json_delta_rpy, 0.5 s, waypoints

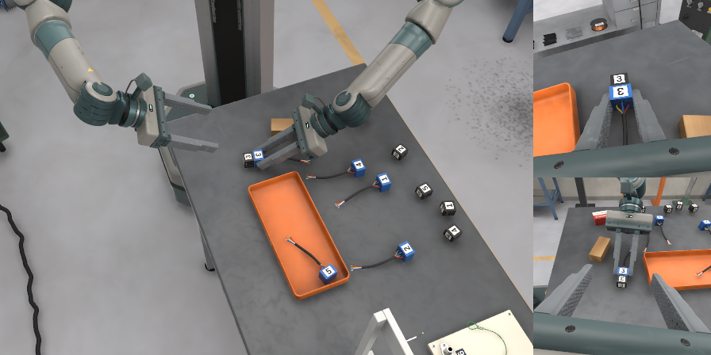R 540 258 171, -50 65 -57, 82 56 -8, 90. L 470 358 21, 44 -68 -58, -84 -54 0, 31. Camera 1205 690 1181, -50 -22 -84, -40 92 0

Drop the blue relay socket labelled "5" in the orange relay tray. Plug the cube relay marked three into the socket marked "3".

{"right": {"position": {"x": -0.5, "y": 0.1, "z": 0.4}}, "left": {"position": {"x": -0.2, "y": 0.2, "z": -3.8}, "rotation": {"roll": 0.2, "pitch": 0.0, "yaw": 0.0}, "grip": 0.00}}
